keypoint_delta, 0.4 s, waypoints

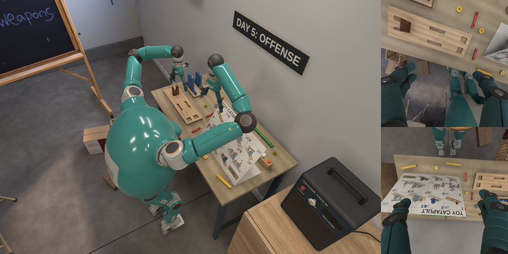R 108 799 885, -1 100 0, -56 0 83, 126, tips 0 -75 146, 12 74 147, -12 74 147. L -80 919 1179, 0 100 -1, 67 0 -74, 111, tips 0 65 146, 12 -63 147, -12 -63 147. Base. Camera 1204, 0 75 66, 100 1 0

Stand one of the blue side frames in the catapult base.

R500499500 L526526591512501558491500446t500490500i500517500m500517500
